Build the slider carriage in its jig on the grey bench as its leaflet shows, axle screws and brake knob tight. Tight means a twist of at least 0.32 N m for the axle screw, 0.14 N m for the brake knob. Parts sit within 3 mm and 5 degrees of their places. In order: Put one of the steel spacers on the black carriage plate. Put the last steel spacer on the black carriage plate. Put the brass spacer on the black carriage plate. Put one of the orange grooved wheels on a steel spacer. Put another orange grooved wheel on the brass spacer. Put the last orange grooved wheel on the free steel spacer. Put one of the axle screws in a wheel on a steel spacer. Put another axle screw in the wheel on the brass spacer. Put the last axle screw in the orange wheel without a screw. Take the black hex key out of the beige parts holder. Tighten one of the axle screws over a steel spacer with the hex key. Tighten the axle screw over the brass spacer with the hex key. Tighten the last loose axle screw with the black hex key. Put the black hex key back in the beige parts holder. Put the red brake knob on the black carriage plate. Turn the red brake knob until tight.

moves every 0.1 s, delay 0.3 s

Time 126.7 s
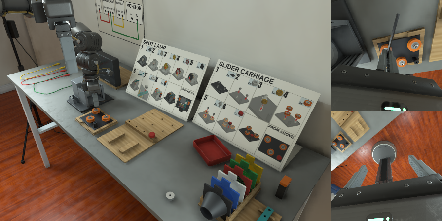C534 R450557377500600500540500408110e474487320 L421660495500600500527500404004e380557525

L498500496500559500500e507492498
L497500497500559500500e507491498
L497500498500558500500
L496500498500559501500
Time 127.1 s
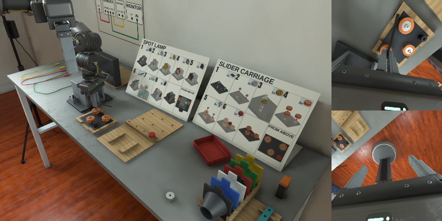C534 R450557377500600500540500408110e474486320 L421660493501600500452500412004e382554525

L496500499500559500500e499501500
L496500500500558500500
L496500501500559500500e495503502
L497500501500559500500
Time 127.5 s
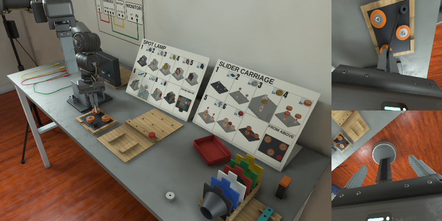C534 R450557377500600500540500408110e474487320 L420660493500600500403500477004e384551524

L497500502500559500500
L498500503500558500500e497501501
L498500503500559500500
L499500503500558500500
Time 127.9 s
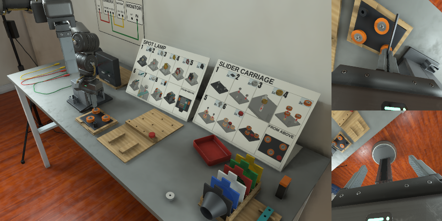C534 R449557377500600500540500408110e474487320 L418660493500600500418500557004e383552525

L500500503500558500500e498500501
L501500503500555500500
L501500502500543500500
L501500501500529500500
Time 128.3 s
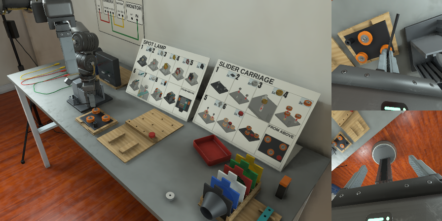C534 R450557377500600500540500408110e474486320 L417660494500600500487500599004e382551525

L500499500500509500500
L500498499500493500500
L500495499500491499500
L500493499500494499500
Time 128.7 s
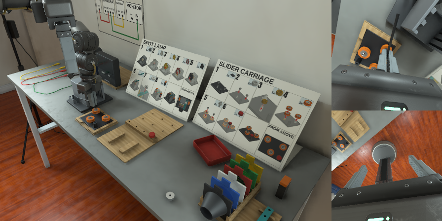C534 R450557377500600500540500408110e474486320 L417660495500600500547500588004e382550525

L500495499500488500500
L499498499500477501500
L499500498500462500500
L499500497500451500500
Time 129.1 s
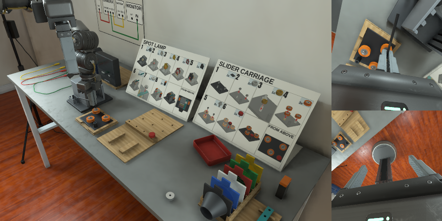C534 R450557377500600500540500408110e474486320 L418658495500600500541500591004e381550526

L500500497500445500500
L501500496500444500500e500506499
L502500497500444500500e500505499
L503500497500444500500
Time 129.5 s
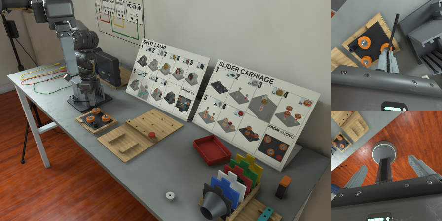C534 R450557377500600500540500408110e474486320 L417658494500600500493500600004e380552526

L503500498500444500500
L503500498500443500500
L503500499500444500500e500506499
L503500499500443500500
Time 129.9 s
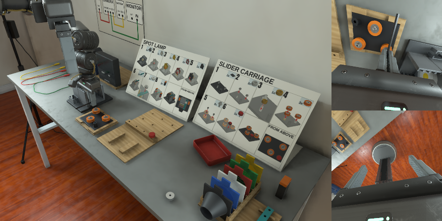C534 R450557377500600500540500408110e474486320 L418658493500600500423500564004e379555526

L503500500500443500500
L503500501500444500500e498504500
L504499502500443500500
L503500502499444500500e500500500
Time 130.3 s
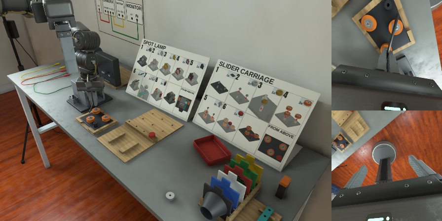C534 R450557377500600500540500408110e474487320 L420658492500600500401500488004e379558526

L502500503499444500500
L501499503500444500500
L500500503500444500500
L500500504500445500500e496503501
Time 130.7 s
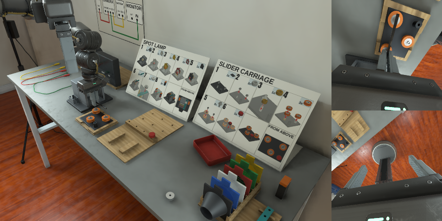C534 R450557377500600500540500408110e474486320 L421658493500600500439500421004e378559525

L499500504500451500500
L499499503500459500500
L499500501500471500500
L500500500500482500500
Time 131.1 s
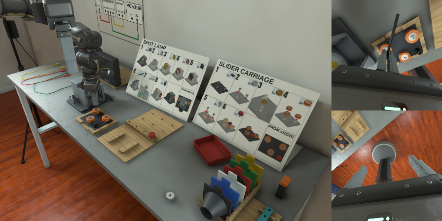C534 R450557377500600500540500408110e474487320 L421658494500600500514500401004e376561526

L500500500500491500500
hold
hold
hold
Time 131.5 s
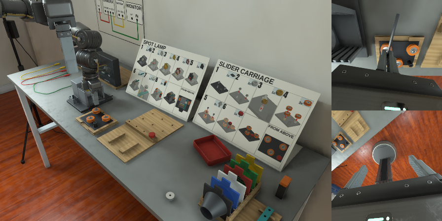C534 R450557377500600500540500408110e474487320 L421658495500600500556500417004e375562526

L500501500
L500503500
L500504500
L500503500
L500503500
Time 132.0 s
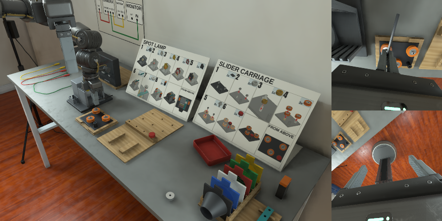C534 R450557377500600500540500408110e474487320 L421658495500600500558500418004e375563526

L500503500
hold
hold
L501500499500510500500
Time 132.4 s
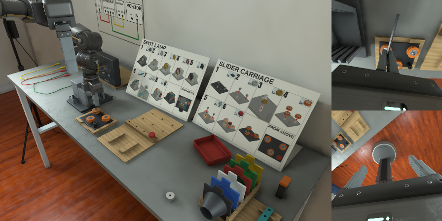C534 R450557377500600500540500408110e474486320 L421660495500600500558500418004e375563525

L501500498501523500500
L501500497501539499500e504494500
L501500497500549499500
L500500496499555500500
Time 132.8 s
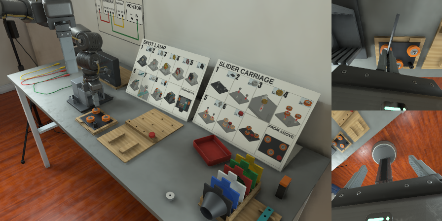C534 R450557377500600500540500408110e474487320 L421660495500600500550500413004e375564525

L500500496500555501500
L499500497500555500500e506493499
L498500497500556500500
L498500497500556500500
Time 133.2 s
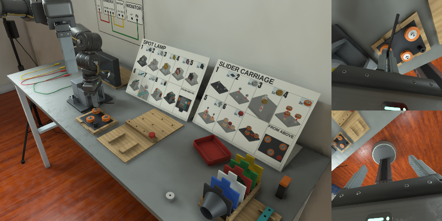C534 R450557377500600500540500408110e474486320 L421660494501600500483500401004e377562525

L497500498500556500500
L497500498500555500500e504492500
L497500499500555500500
L497500500500555500500
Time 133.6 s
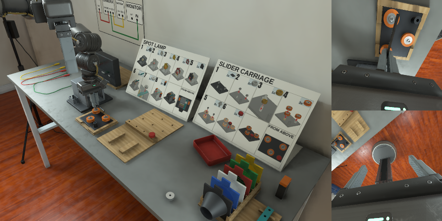C534 R450557377500600500540500408110e474486320 L420660493500600500418500443004e379559525

L497500500500555500500
L497500501500556500500e503493500
L497500502500556500500
L497500502500556500500e503492500
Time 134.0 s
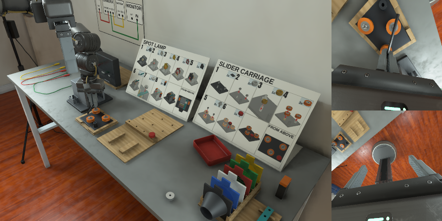C534 R450557377500600500540500408110e474486320 L419660492500600499402500518004e380556525

L498500503500555500500
L499500503500556500500
L499500504500556500500
L500500504500555499500
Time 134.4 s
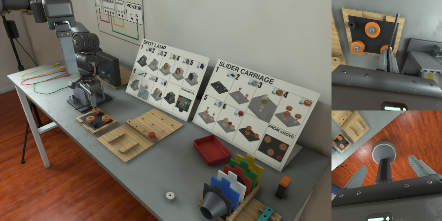C534 R449557377500600500540500408110e474486320 L418660493500600500444500583004e381554525

L501500503501552499500e500499500
L501500503501541500500
L501500502500526500500
L501499500500507500500
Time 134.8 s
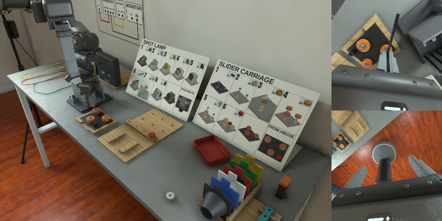C534 R450557377500600500540500408110e474486320 L417660495500600500520500598004e381551525

L500498500500493500500
L500495499500491500500
L500493500500494500500
L500495499500488500500
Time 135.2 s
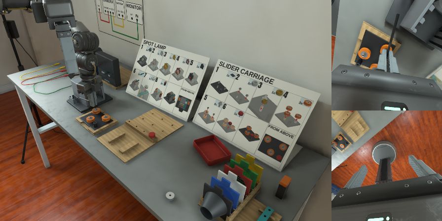C534 R450557377500600500540500408110e474487320 L418660495500600500546500589004e382551525

L499498498500477500500
L499500497500462500500
L499500497500451500500e498505500
L500500497500445500500
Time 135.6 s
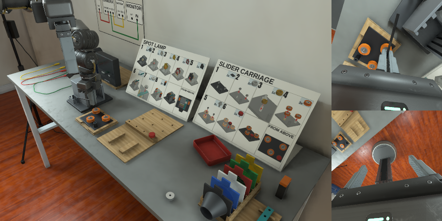C534 R450557377500600500540500408110e474486320 L418658495500600500531500595004e381550526

L501500496500444500500
L502500496500444500500
L503500497500444500500e500506499
L503500498500444500500
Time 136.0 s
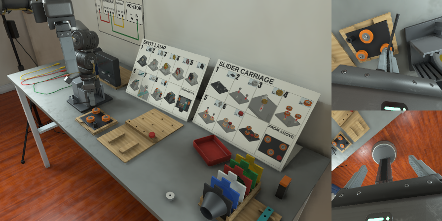C534 R450557377500600500540500408110e474486320 L418658494500600500463500593004e380552526

L503500498500443500500
L503500499500444500500
L504500500500444500500e500505499
L503500500500444500500e499503500
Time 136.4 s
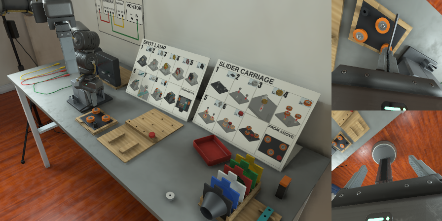C534 R450557377500600500540500408110e474486320 L419658493500600500408500538004e379555526

L503500501500444500500
L503500502500443500500
L503500502499443500500
L502499503499444500500e498500501
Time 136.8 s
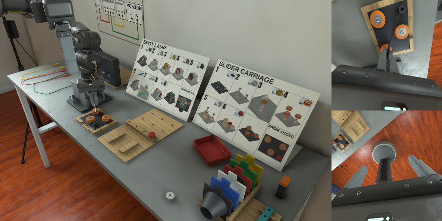C534 R450557377500600500540500408110e474486320 L420658493500600500408500460004e379558525

L501500503500444500500
L501500503500444500500
L500500503500445500500e496503501
L500500504500451500500
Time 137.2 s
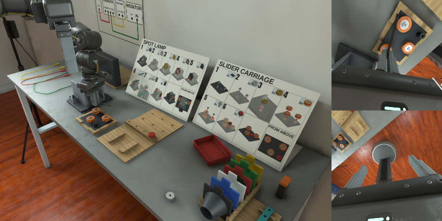C534 R450557377500600500540500408110e474486320 L421658494501600499466500406004e377560525

L499500503500460500500
L499500502500471500500
L499499501500482500500
L500499500500491500500
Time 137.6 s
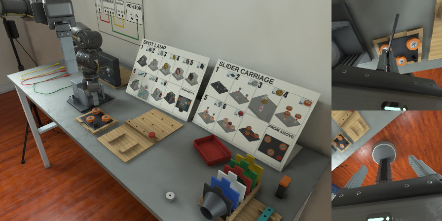C534 R450557377500600500540500408110e474486320 L421658495501600500537500407004e376561526

hold
hold
hold
L500502499
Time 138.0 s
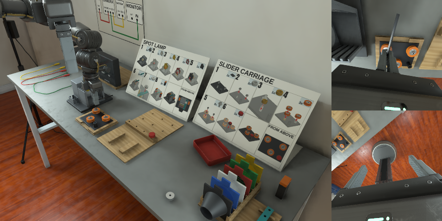C534 R450557377500600500540500408110e474486320 L421658496500600500558500419004e375562526

L500503499
L500503499
L500503500
L500503500
L500504500
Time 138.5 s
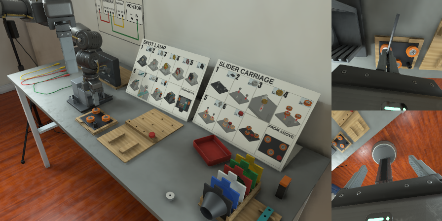C534 R450557377500600500540500408110e474486320 L421659495500600500558500419004e375563526

hold
hold
hold
L499500500
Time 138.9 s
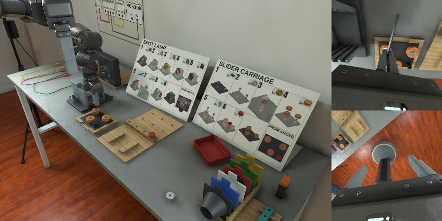C534 R449557377500600500540500408110e474486320 L421659495500600500558500419004e376563525

L499497500
hold
L500497500
hold
hold
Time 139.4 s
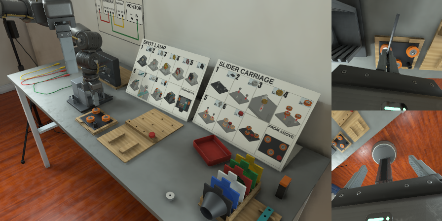C534 R450557377500600500540500408110e474487320 L421659495501600500558500419004e375563526

hold
hold
L500501500
L500502500500500499500
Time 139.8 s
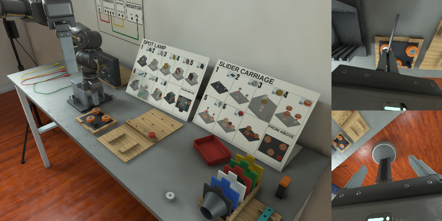C534 R450557377500600500540500408110e474486320 L421658495500600500558500419004e375563526

L500503500
L500503500
L500503500
L500503500
L500503500
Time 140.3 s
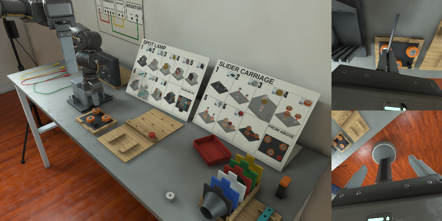C534 R450557377500600500540500408110e474486320 L421659495501600500558499419004e375563526

hold
hold
L500500499500511500500
L501500498500524500500
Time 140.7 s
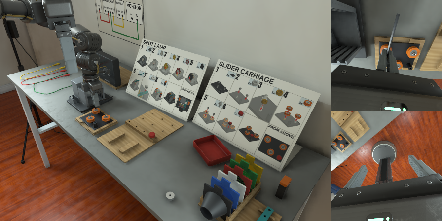C534 R449557377500600500540500408110e474486320 L421660495501600500558499419004e375564526

L501500497500538500500e506494499
L501500496500548500500
L500500496500554500500
L500500496500556500500
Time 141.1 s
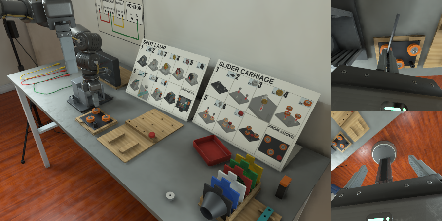C534 R450557377500600500540500408110e474486320 L421660495501600500544499410004e375564525

L499500496500556500500e506494499
L498500496500556500500e507492499
L498500497500556500500e505492500
L497500497500555500500
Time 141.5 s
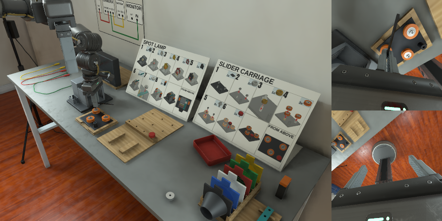C534 R450557377500600500540500408110e474486320 L421660494501600499473500404004e377561525

L497500498500555500500
L497500499500556500500
L496500500500556500500e503492500
L496500500500555500500e505492499
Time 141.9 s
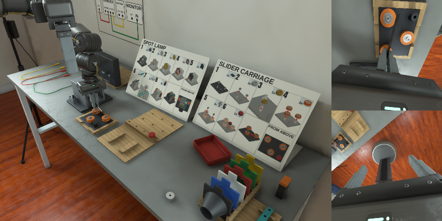C534 R450557377500600500540500408110e474487320 L420660493500600499413500451004e379558525

L497500501500555500500e505492499
L497500502500556500500
L498500502500556500500
L498500503501556500500
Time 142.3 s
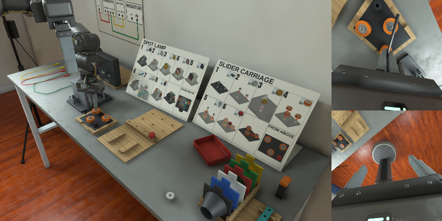C534 R449557377500600500540500408110e474486320 L419660492500600499404500528004e380555525

L499500503501555500500e505491499
L499500503500555500500
L500500503500555500500e498499501
L501500503500552500500
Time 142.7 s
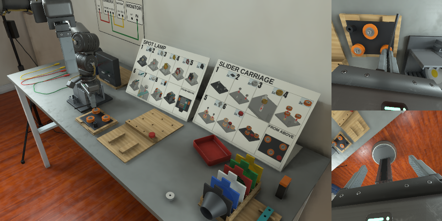C534 R449557377500600500540500408110e474487320 L418660493499600500453500588004e381553525

L501500502500541500500
L501500501500527500500
L501499500500508500500
L500498499500493500500
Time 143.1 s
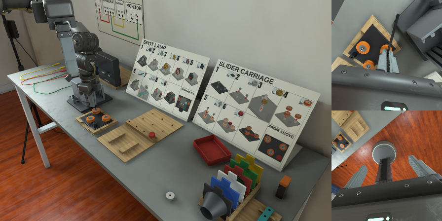C534 R450557377500600500540500408110e474486320 L417660495500600501528500596004e382551525

L500495499500491500500
L500493500500494500500
L500495499500488500500
L499498498500477500500
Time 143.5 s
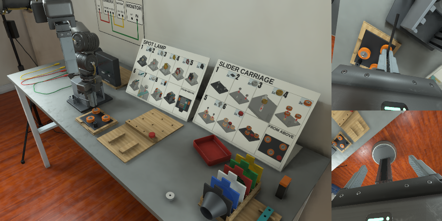C534 R450557377500600500540500408110e474486320 L417660495499600501545500590004e382551525

L499500497500462500500
L499500497500451500500
L500500497500445500500e498506500
L501500497500444500500
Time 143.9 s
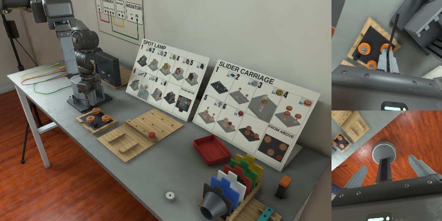C534 R450557377500600500540500408110e474486320 L418658495500600501526500597004e381551526

L502500497500444500500
L502500497500443500500
L503500498500444500500e500505499
L503500498500444500500
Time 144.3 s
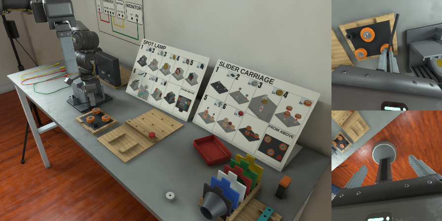C534 R450557377500600500540500408110e474486320 L418658493499600500454500589004e380553526

L504500498500444500500
L503500499500443500500
L503500501500443500500e498505500
L503500502500444500500
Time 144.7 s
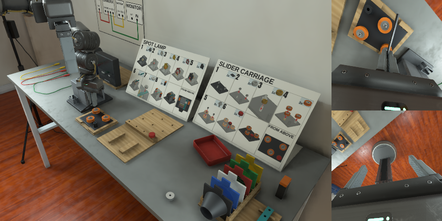C534 R450557377500600500540500408110e474486320 L419658493500600499404500529004e379556526

L504500502500444500500
L503500502499443500500
L502499503499444500500e498499501
L501500503500444500500
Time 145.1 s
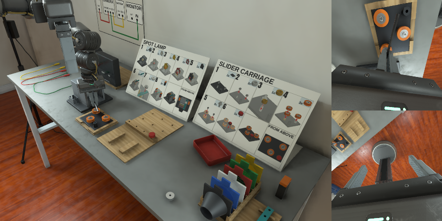C534 R450557377500600500540500408110e474487320 L420658493500600499413500451004e378559525

L501500503500443500500
L499500503500444500500
L499500504500451500500e496503501
L499500503500459500500e497501501
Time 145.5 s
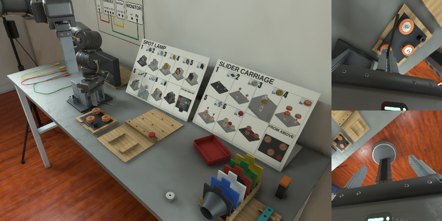C534 R450557377500600500540500408110e474486320 L421658494501600499475499403004e377560526

L500500502500471500500
L499500500500482500500
L500500500500491500500
L500499500
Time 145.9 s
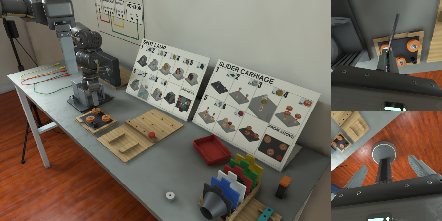C534 R450557377500600500540500408110e474487320 L421659495501600500543499410004e375562526

hold
hold
hold
L500501500
